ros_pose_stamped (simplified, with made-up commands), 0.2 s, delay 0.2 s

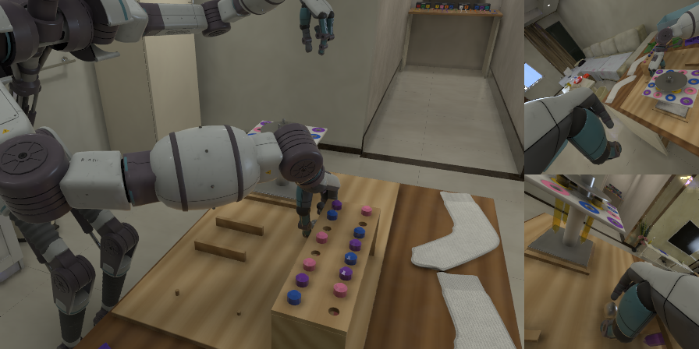R 857 10 43, 0 0 -100, 27 96 0, 29, tips 22 24 153, 22 93 155, 8 54 93. L 672 483 346, 1 0 -100, -91 42 -1, 17, tips 22 -32 153, 23 -85 155, 9 -54 93. Base. Camera 1095 -751 571, -39 80 -45, 90 44 -1
right_pose: {position: {x: 0.8573, y: 0.0104, z: 0.0426}, orientation: {x: 0.136, y: 0.991, z: -0.002, w: 0.001}}
right_gripper: {position: 0.0293}
right_thumb: {thumb_x: 0.0217, thumb_y: 0.0240, thumb_z: 0.1529}
right_index: {index_x: 0.0215, index_y: 0.0929, index_z: 0.1548}
right_middle: {middle_x: 0.0083, middle_y: 0.0544, middle_z: 0.0926}
left_pose: {position: {x: 0.6722, y: 0.4830, z: 0.3460}, orientation: {x: -0.538, y: 0.843, z: -0.001, w: 0.002}}
left_gripper: {position: 0.0174}
left_thumb: {thumb_x: 0.0216, thumb_y: -0.0318, thumb_z: 0.1533}
left_index: {index_x: 0.0227, index_y: -0.0850, index_z: 0.1553}
left_middle: {middle_x: 0.0088, middle_y: -0.0542, middle_z: 0.0925}
base: {forward: 0.0000, left: 0.0000, turn_left: 0.000}

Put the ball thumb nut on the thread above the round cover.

right_pose: {position: {x: 0.8570, y: 0.0100, z: 0.0423}, orientation: {x: 0.136, y: 0.991, z: -0.002, w: 0.002}}
right_gripper: {position: 0.0226}
right_thumb: {thumb_x: 0.0217, thumb_y: 0.0275, thumb_z: 0.1530}
right_index: {index_x: 0.0225, index_y: 0.0869, index_z: 0.1548}
right_middle: {middle_x: 0.0083, middle_y: 0.0546, middle_z: 0.0929}
left_pose: {position: {x: 0.6724, y: 0.4827, z: 0.3463}, orientation: {x: -0.538, y: 0.843, z: -0.002, w: 0.003}}
left_gripper: {position: 0.0168}
left_thumb: {thumb_x: 0.0217, thumb_y: -0.0319, thumb_z: 0.1533}
left_index: {index_x: 0.0227, index_y: -0.0849, index_z: 0.1552}
left_middle: {middle_x: 0.0088, middle_y: -0.0543, middle_z: 0.0927}
base: {forward: 0.0001, left: 0.0001, turn_left: 0.000}
